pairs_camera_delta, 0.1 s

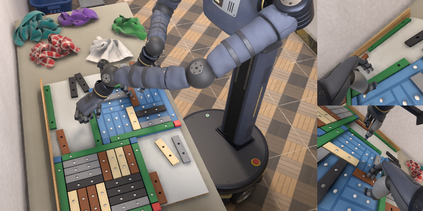R -94 -56 1449, 8 67 74, -96 24 -11, 31, tips 15 21 124, 23 67 123, 6 68 123, -10 41 66, -21 40 59. L -256 45 1342, 4 66 75, 95 -26 18, 32, tips 15 -23 124, 24 -71 126, 6 -71 125, -10 -40 66, -22 -39 60. Base. Camera 1810, 0 -68 -74

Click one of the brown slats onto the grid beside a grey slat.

R: position x=+6 y=-2 z=+3 rotation rx=+1.6 ry=+1.4 rz=-1.7 grip=+7 thumb thumb_x=+0 thumb_y=+0 thumb_z=+0 index index_x=+1 index_y=+9 index_z=+4 middle middle_x=+1 middle_y=+5 middle_z=+3 ring ring_x=+0 ring_y=-1 ring_z=+0 little little_x=+0 little_y=-1 little_z=+1 | L: position x=-2 y=+2 z=+1 rotation rx=+0.1 ry=+0.1 rz=-0.1 grip=+1 thumb thumb_x=+0 thumb_y=+0 thumb_z=+0 index index_x=+0 index_y=+0 index_z=+0 middle middle_x=+0 middle_y=+0 middle_z=+0 ring ring_x=+0 ring_y=+0 ring_z=+0 little little_x=+0 little_y=+0 little_z=+0 | base forward=+0 left=+0 turn_left=+0.0
